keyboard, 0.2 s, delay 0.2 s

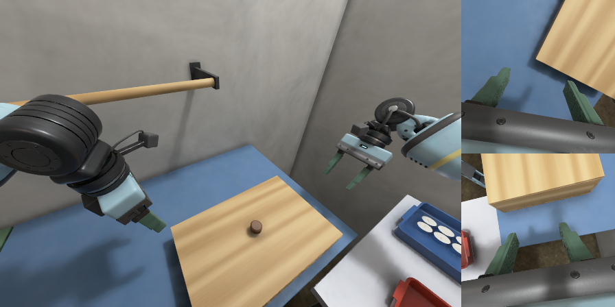R 321 339 317, -47 84 -27, -50 -1 86, 60. L -171 294 182, 14 98 15, 70 1 -71, 79. Base. Head 0 38. Camera 482, 0 61 79, 100 0 0

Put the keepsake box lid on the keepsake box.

L> a3
